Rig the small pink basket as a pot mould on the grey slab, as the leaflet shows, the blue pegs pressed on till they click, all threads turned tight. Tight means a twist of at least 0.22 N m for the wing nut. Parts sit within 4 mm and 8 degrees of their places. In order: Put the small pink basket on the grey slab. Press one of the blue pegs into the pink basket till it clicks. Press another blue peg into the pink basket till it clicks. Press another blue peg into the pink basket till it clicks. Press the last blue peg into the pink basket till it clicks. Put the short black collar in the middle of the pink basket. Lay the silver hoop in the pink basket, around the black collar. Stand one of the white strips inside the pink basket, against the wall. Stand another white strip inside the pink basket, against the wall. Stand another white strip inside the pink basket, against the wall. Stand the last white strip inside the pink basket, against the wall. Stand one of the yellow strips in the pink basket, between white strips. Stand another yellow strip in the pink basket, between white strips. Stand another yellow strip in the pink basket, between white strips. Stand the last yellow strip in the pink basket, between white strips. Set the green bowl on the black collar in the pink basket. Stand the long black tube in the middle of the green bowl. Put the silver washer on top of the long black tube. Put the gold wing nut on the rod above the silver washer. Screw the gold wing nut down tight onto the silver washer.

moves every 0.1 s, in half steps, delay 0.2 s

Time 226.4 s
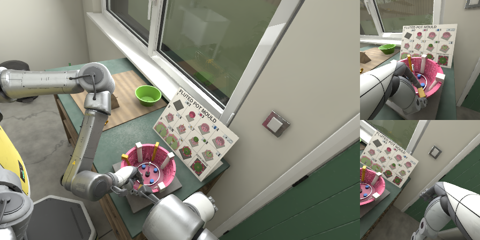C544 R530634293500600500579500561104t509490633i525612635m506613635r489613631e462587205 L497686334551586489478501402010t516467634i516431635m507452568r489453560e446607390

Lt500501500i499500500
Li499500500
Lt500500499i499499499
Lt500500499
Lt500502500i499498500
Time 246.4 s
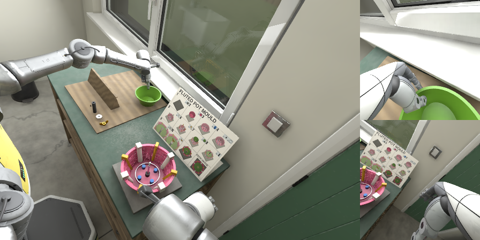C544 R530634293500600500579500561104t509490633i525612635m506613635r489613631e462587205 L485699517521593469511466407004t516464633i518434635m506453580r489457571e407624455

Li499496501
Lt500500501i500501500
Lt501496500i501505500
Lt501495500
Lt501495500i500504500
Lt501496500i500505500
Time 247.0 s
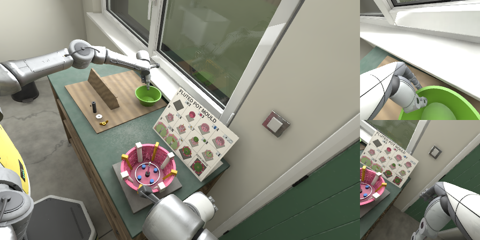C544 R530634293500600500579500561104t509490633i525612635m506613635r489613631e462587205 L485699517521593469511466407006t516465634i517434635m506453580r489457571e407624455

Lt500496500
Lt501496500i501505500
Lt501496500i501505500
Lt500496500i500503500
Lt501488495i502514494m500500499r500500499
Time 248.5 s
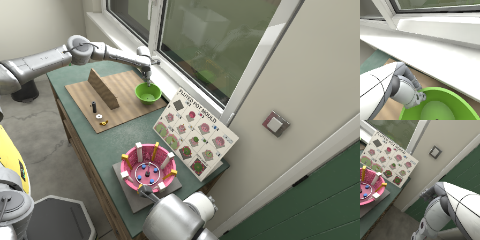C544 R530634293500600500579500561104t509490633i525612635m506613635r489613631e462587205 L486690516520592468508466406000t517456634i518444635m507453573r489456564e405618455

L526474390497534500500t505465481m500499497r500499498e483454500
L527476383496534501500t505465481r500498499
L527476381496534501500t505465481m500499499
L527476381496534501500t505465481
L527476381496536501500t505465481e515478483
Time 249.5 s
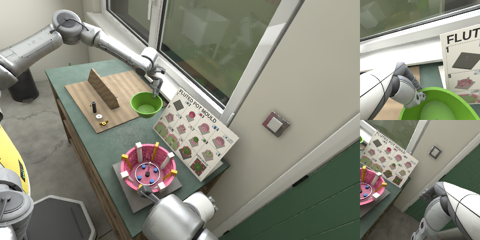C544 R530634293500600500579500561104t509490633i525612635m506613635r489613631e462587205 L499671459496591460454463419000t517456634i518444635m507451568r489453561e401595452

L529476382496534501500t505465481e543494464
L527478381496534501500t505465481e546496462
L529476379496534501500t505465481e552498456
L527476381497534503500t505465481e554502452
L527476381499534501500t505465481e557504446
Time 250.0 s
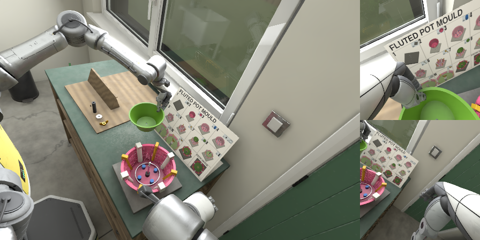C544 R530634293500600500579500561104t509490633i525612635m506613635r489613631e462587205 L507665426482590461431460439000t517456634i518444635m507451568r489453561e410591443

L529476382499532501500t505465481e555508442
L527476381496532501500t505465481e557508435
L527476381497534503500t505465481e556510428
L527476381499534501500t505465481e557512421
L526478382499532501500t505465481e555514415
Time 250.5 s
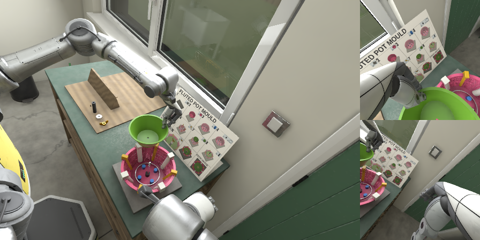C544 R530634293500600500579500561104t509490633i525612635m506613635r489613631e462587205 L515659393468589468417458465000t517456634i518444635m507451568r489453561e424591428

L521492395499532501500t505465481e549524418
L517508416499530501500t505465481e543532429
L508530451499520501500t505465481e528536457
L500544486t505465481e513532488
L496538501499502499500t505465481e507526502
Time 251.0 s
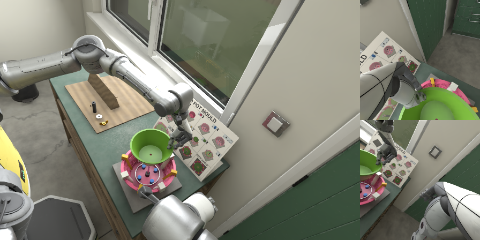C544 R530634293500600500579500561104t509490633i525612635m506613635r489613631e462587205 L522656364458588479411455492000t517456634i518444635m507451568r489453561e438595408

L496520504t505465481e504516502
L496508501t505465481i507532481e504508496
Lt505465481
Lt505465481
Lt505465481
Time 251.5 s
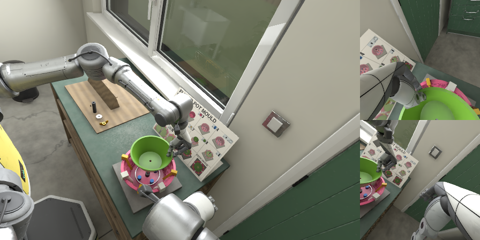C544 R530634293500600500579500561104t509490633i525612635m506613635r489613631e462587205 L523664362457588480411456496000t517456634i518444635m507451568r489453561e439600407

Lt505465481
Lt505465481
L496496501t505465481
Lt505465481
L496498501t505465481
L496498501t505465481
Lt505465481
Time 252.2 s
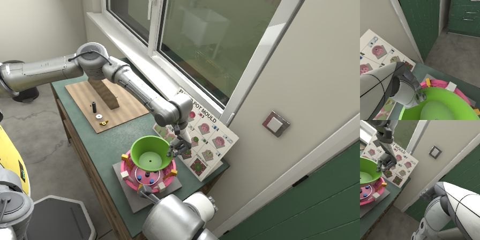C544 R530634293500600500579500561104t509490633i525612635m506613635r489613631e462587205 L523664362457588480410456496000t517456634i518444635m507451568r489453561e439600407

Lt505465481
L497500500501500501500t505465481
L497508497503502503500t505465481
L497512497503504503500t505465481
L497514500t505465481
L496512501t505465481
L494512500t505465481
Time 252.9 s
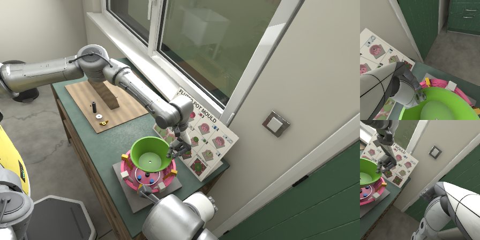C544 R530634293500600500579500561104t509490633i525612635m506613635r489613631e462587205 L523666362456588482411454497000t517456634i518444635m507451568r489453561e440601406

L496508501t505465481
L497502500t505465481
Lt505465481
Lt505465481
Lt505465481
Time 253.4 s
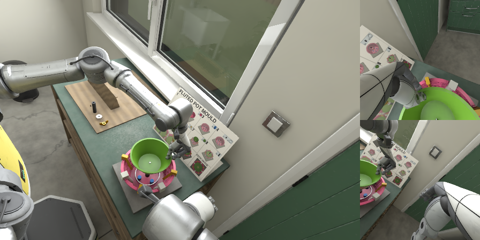C544 R530634293500600500579500561104t509490633i525612635m506613635r489613631e462587205 L523669362455588482411454497000t517456634i518444635m507451568r489453561e441603406

L497506500t505465481
L499520499503500500500t505464481
L499538499t505464481
L499554499t505464481
L497562500t505464481e507538496
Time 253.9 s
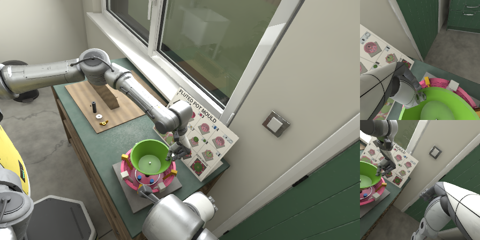C544 R530634293500600500579500561104t509490633i525612635m506613635r489613631e462587205 L523673362455588483411454496000t517456634i518444635m507451568r489453561e441604405

L496566501t505464481e507534493
L496554501t505464481e507532493
L496532501t505464481
L497512500t505464480
Lt505464480
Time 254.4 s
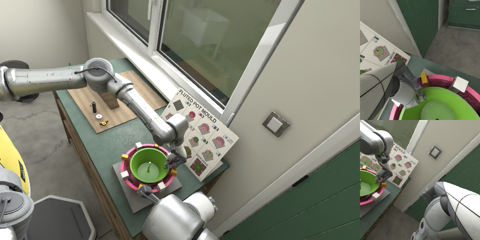C544 R530634293500600500579500561104t509490633i525612635m506613635r489613631e462587205 L523689362455588483411454496000t517456634i518444635m507451568r489453561e443612405

Lt505464481
L496498501t505464481
Lt505464481
Lt502481492i503517492
Lt500500499i500501500
Lt500501500i499500500
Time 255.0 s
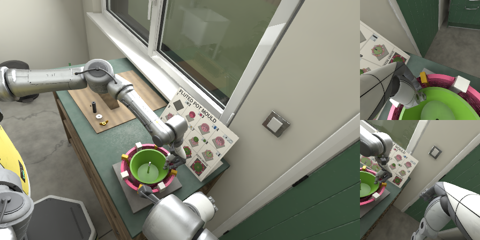C544 R530634293500600500579500561104t509490633i525612635m506613635r489613631e462587205 L523690362455588483411454496000t517456634i518444635m507451568r489453561e443614405

Li497500500
L497498500t500499500i499499499
Lt500500499
Lt500503499i499494499m500500501
Lt499508499i498488500m500500502r500502505
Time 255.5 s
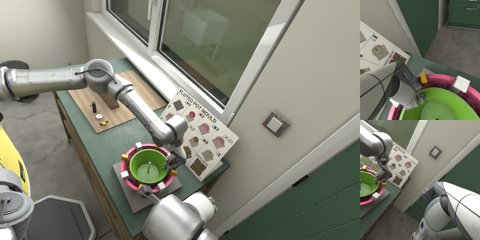C544 R530634293500600500579500561104t509490633i525612635m506613635r489613631e462587205 L523690362455588483411454496000t517460634i518443635m507451568r489453561e443614405

Lt498510500i497484500m500501507r500503507
Lt499507501i497481502m500501505r500503507
Lt500502501i497481503m500501507r500501506
Li497482503m500501505
L506494503i497482503
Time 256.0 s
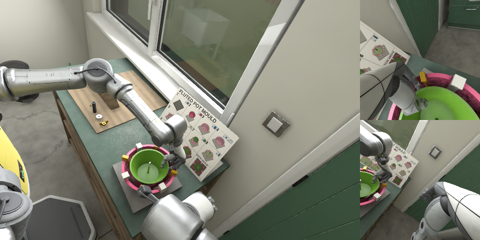C544 R529634293500600500579500561104t509490633i525612635m506613635r489613631e462587205 L523689362456588484411455496009t515469634i517437633m507452574r489457568e443613405

L514480503i497481503m499500502r500500501
L524464502i497481503m499500502
L527452499i497482502
L510444510497500497500m500500501
L478444532496500493500i500501500
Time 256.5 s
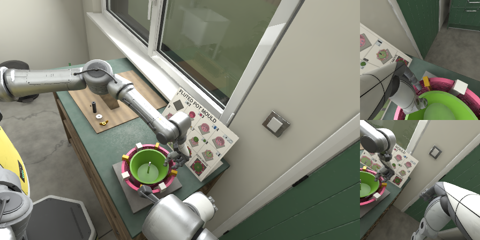C544 R530634293500600500579500561104t509490633i525612635m506613635r489613631e462587205 L527684362456588483411454496013t515468634i516425636m506453580r489457571e444613403

L443454556496500490500t500496499i502511499e453446593
L414474573496502490500t500501500i502507499e432448617
L399490579496502490500i501507499e419462624
L396496582493502490500t499500500i501505499e410472618
L396498582495502491500t500493498i501510498m500500498r500500498
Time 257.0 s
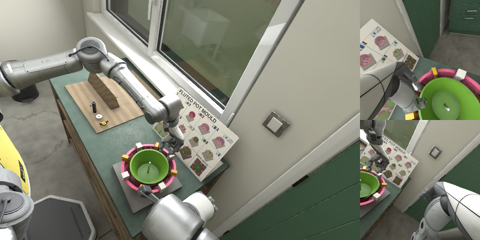C544 R530634293500600500579500561104t509490633i525612635m506613635r489613631e462587205 L515673375463591481408462498013t516467634i516424636m507453580r489457571e434601420

L396496582495500491500t500502500i499500500m500499500r500500501
L396496582495500491500i499499501m500500501r500500501e390492587
L394498583495502491500e386496577
L396498582495502491500m500500501e381500569
L397496581495502491500t500501500
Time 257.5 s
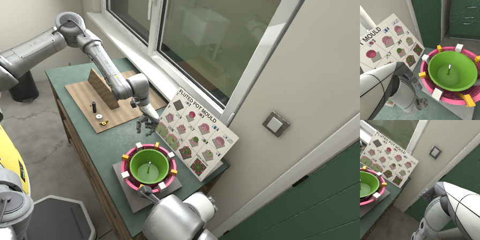C544 R530634293500600500579500561104t509490633i525612635m506613635r489613631e462587205 L488673397473594478404472500013t515469634i516427635m507453580r489457572e405595449

L396498582495502491500t500501500
L396498582495502491500t500501500
L396498582496502493500t500501500i500499500e366508527
L396498582496502493500t500501500e367504513
L396496582495502491500t500501500e367506502
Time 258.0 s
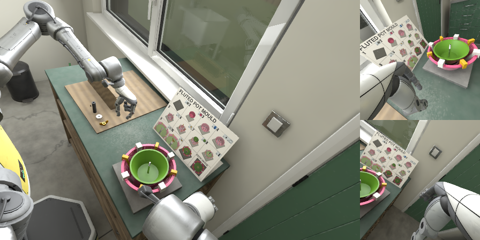C544 R530634293500600500579500561104t509490633i525612635m506613635r489613631e462587205 L461672419482595474402482502014t515471634i516427636m507453580r489457572e369597465

L396498582495502491500t500501500
L397498583495502491500t500501500
L397498583493502493500
L400498581495502491500t500501500i500499500
L404502577495502491500
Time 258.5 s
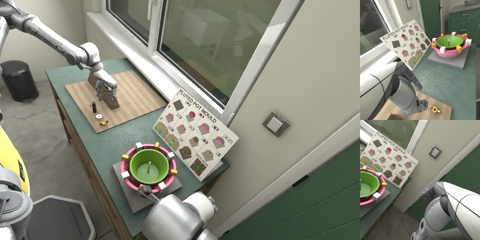C544 R530634293500600500579500561104t509490633i525612635m506613635r489613631e462587205 L434672441491595470400492504016t515472634i516426636m507453580r489457572e332599465

L422524560496502493500t500501500
L454558535495502494500
L478576518497500497500
L493568507e519510512
L497548500
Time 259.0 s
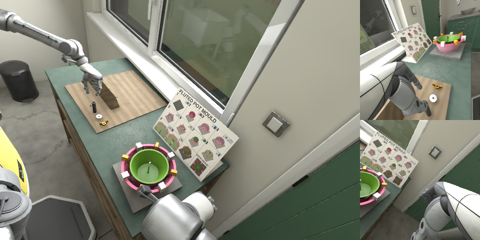C544 R529634293500600500579500561104t509490633i525612635m506613635r489613631e462587205 L415680456498594465400500506018t515473634i517426636m507453581r489457572e312602458

L497528497
L497514497
hold
hold
hold
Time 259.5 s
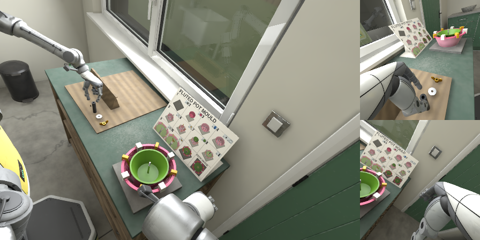C544 R530634293500600500579500561104t509490633i525612635m506613635r489613631e462587205 L415690456498594465400500506018t515473634i517426636m507453581r489457572e315604460

hold
hold
L500500497
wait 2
L499498499
hold
L499500499
L499510499
L500524500499502499500t500499500i500501499
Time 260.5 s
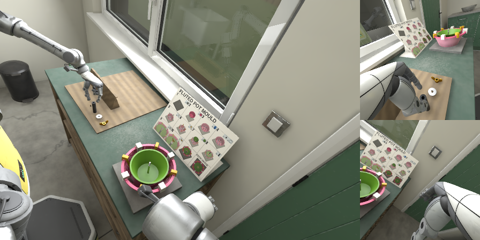C544 R530634293500600500579500561104t509490633i525612635m506613635r489613631e462587205 L415690456498594466400500506018t515473634i517426636m507453581r489457572e315604461

L500532500
L499532499
L499524499t500497500i500503500m500500499r500500499
L497514500t501490498i501509498m500500497r500500497
Lt500499500i499500500m499500500r501500500
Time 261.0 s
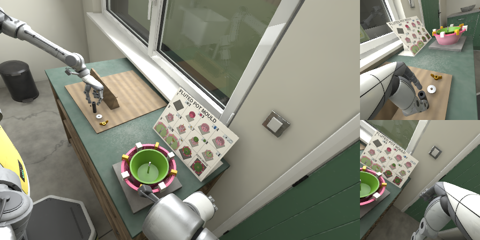C544 R530634293500600500579500561104t509490633i525612635m506613635r489613631e462587205 L415697456498594465400500506016t515472634i517427635m507453581r489457572e317606462

L499500499i499497501m500500501r500500501
Lt500499500i500501500
Lt501482495i502517495m500500498r500500498
Lt500500501i499500500m500500501r500500501
Lt499501501i499497501m500500501r500500501
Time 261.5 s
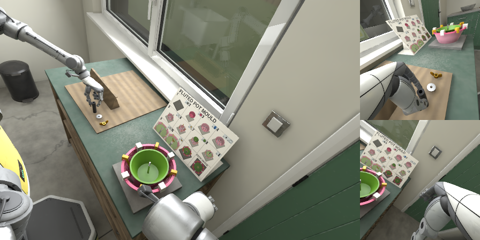C544 R530634293500600500579500561104t509490633i525612635m506613635r489613631e462587205 L415699456498594465400500506012t515469634i517429635m507453580r489457571e318607463

Lt501488496i502511497m500500499r500500499
Lt503471488i505527489m500500496r500500497
Lt504466484i506533484r500500497
Lt503468486m500500497r500500497
Lt503469486m500500497r500500497
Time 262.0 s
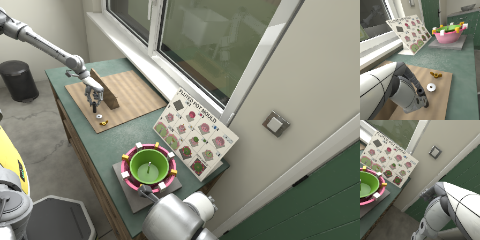C544 R530634293500600500579500561104t509490633i525612635m506613635r489613631e462587205 L415699456498594465400500506003t516463633i518434634m507453578r489457570e318607463

Lt504469486i505531485m500500497r500500497
Lt504468485m500500497r500500497
Lt503468485m500500497r500499497
Lt504468485m500500497r500499497
L499496499t504468485m500500497r500499497
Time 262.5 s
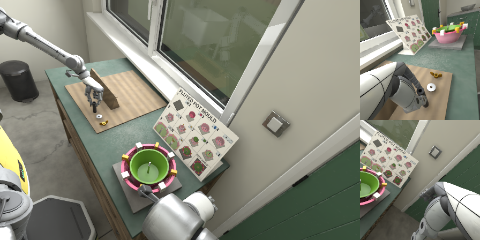C544 R530634293500600500579500561104t509490633i525612635m506613635r489613631e462587205 L415699456498594465400500506003t516463633i517435634m507453573r489457565e318607463

L499478499t504468485m500500497r500499498
L500454497t503468485m500499498
L505424490501502499500t503468485m500499498r500498499
L515406481500504500500t503468485m500499499
L541426453500504500500t503468485
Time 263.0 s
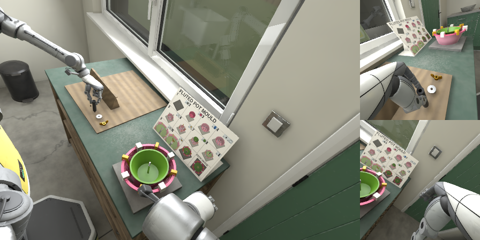C544 R530634293500600500579500561104t509490633i525612635m506613635r489613631e462587205 L416694456498594465400500506003t517463633i517434634m507453569r489455561e316606462

L567458428500506500500t503468485e552486517
L580474413500506500500t503468485
L586476408500506500500t503468485
L582478406499506499500t503468485
L581478405499506499500t503468485e599488517
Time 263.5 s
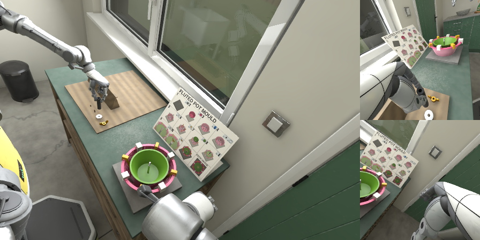C544 R530634293500600500579500561104t509490633i525612635m506613635r489613631e462587205 L429678442496594466401500511003t517462633i517434634m507452568r489453560e323601463

L582476406499506499500t503468485e607486512
L583476408500506497500t503468485e612490505
L583478408500504497500t503468485e613492498
L585478406499504499500t503468485e618494491
L583478408499506499500t503468485e616496484
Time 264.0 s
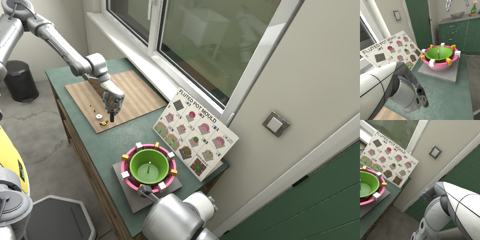C544 R530634293500600500579500561104t509490633i525612635m506613635r489613631e462587205 L452672417494594467401499517003t517462633i517434634m507452568r489453560e351598467

L582476409500506497500t503468485e614496475
L582476409500506497500t503469485e614496466
L583476408t503469485e612496458
L585476409499504499500t503469485e609496449
L583476410500506497500t503469486e603498444
